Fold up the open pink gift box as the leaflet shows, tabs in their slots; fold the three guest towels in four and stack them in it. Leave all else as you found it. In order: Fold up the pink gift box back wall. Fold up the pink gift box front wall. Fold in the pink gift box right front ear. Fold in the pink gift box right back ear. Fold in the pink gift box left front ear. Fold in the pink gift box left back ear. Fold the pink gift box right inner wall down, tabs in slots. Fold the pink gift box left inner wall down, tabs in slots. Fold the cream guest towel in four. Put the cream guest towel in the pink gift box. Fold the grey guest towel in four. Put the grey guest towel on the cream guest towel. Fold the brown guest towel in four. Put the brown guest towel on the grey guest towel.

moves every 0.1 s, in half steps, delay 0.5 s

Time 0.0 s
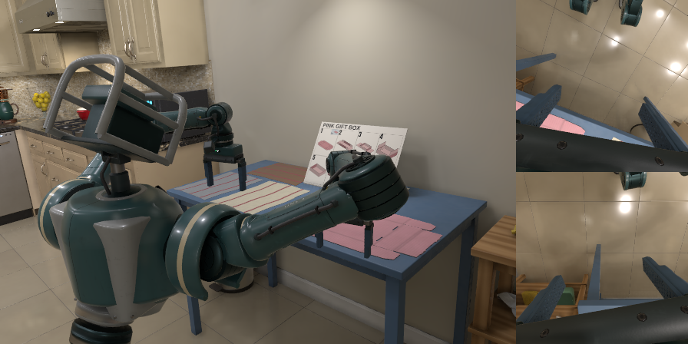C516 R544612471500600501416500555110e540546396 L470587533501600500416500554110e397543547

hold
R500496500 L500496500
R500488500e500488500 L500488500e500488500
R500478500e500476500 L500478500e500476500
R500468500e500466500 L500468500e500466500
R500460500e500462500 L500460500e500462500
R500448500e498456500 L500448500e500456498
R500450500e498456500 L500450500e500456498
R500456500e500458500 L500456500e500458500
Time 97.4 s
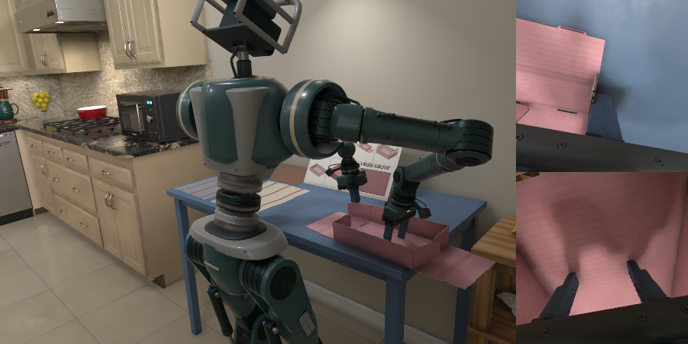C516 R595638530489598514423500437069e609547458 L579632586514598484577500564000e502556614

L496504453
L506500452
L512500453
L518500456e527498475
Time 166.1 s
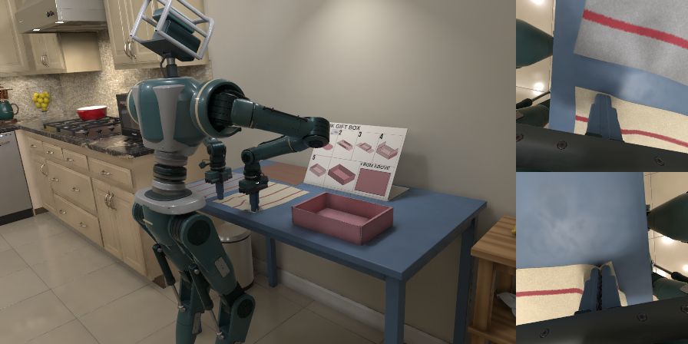C516 R488638614500600500428500431003e543557570 L450638654501600500572499569000e413553711

L495500495
hold
L498506498
L500510498
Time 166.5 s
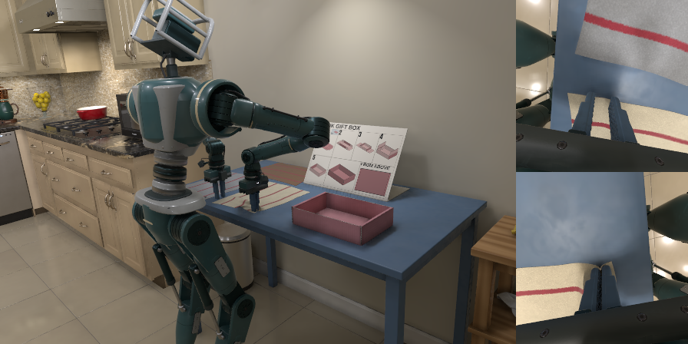C516 R488638614500600500428500431003e543557570 L450637653501600502572498569025e413552711

L500514500
L500512500
L500508500
L500506500500500500496
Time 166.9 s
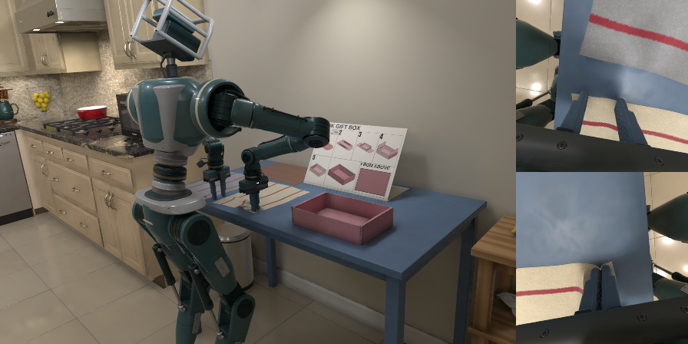C516 R488638614500600500428500431003e543557570 L449638653501600502572498569038e413553710

L502506502
L504506503500500500492
L505506505
L505506507500500498496
L505506507
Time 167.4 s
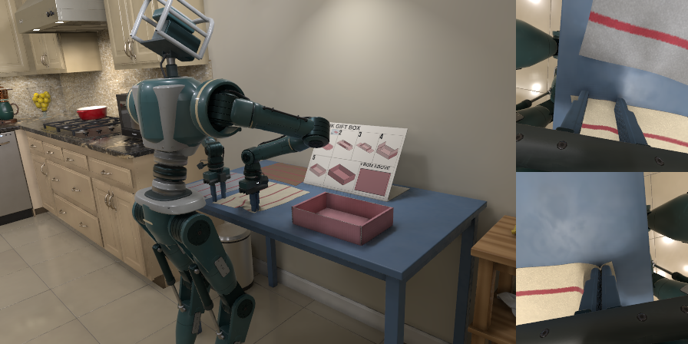C516 R488638614500600500428500431003e543557570 L449639653501600501572498569038e413554710

L505506507502500500495
L505506507
L505506507502498500495
L505506507
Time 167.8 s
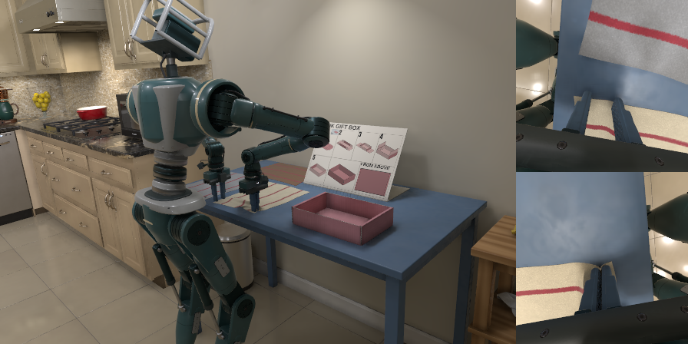C516 R488638614500600500428500431003e543557570 L450639653501600501572499569027e412554710

L505506507502500500495
L505506509
L505506507500500498494
L505506507
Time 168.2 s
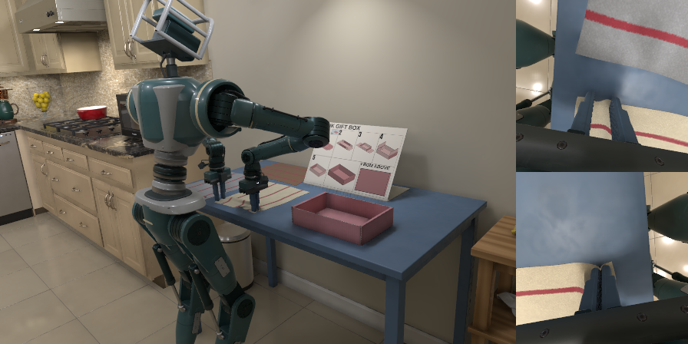C516 R488638614500600500428500431003e543557570 L450639653501600501573499569019e413553710

L505506507500500500495
L507506509
hold
hold
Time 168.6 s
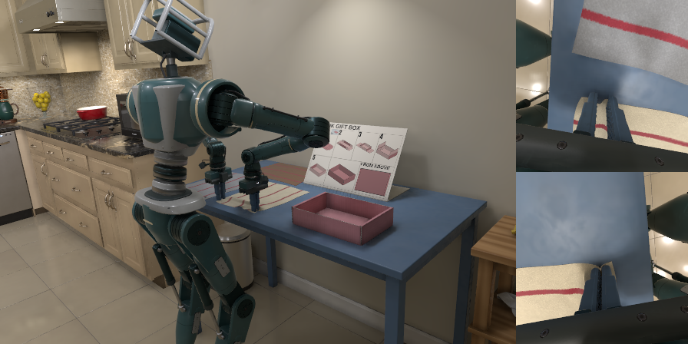C516 R488638614500600500428500431003e543557570 L451639654501600501572498569010e413553710

L501506504
hold
hold
L500492502
